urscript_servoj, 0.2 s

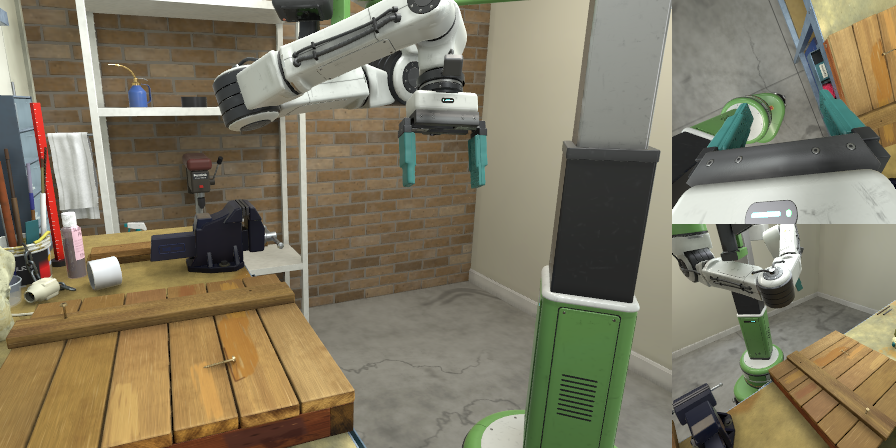R joints -58 81 -71 128 -105 102 58, 153 350 1193, -15 33 -93, 86 51 5, 94. Torso joints 550. Camera 34 1024 1298, 38 -89 -25, -92 -39 0
servoj([-1.0064, 1.4180, -1.2419, 2.2421, -1.8407, 1.7867, 1.0174])
rq_move(0)
set_torso([0.550])

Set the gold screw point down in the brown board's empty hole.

servoj([-0.9465, 1.4197, -1.3390, 2.2262, -1.9286, 1.7603, 1.0924])
rq_move(57)
set_torso([0.552])
